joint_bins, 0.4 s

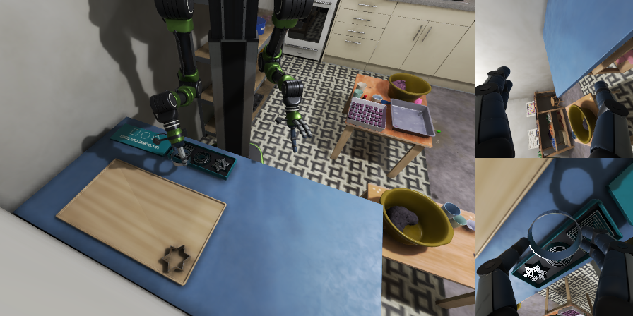R joints 9 -8 128 21 -85 150, 444 -235 893, 0 0 -100, -90 -44 0, 78, tips 0 -47 146, 12 49 147, -12 48 147. L joints 9 -35 140 0 -73 -1, 422 274 941, 94 14 -32, -31 -5 -95, 126, tips 0 75 145, 12 -74 147, -12 -74 147. Torso joints 614. Base. Camera 1058 -22 1612, -64 3 -77, 3 100 1

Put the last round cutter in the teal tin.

86 108 133 108 151 151 129 128 128 128 128 128 128 128 128 128 128 128 128 128 128 128 255 128 128 128 128 128 128 128 128 128 128 128 128 128
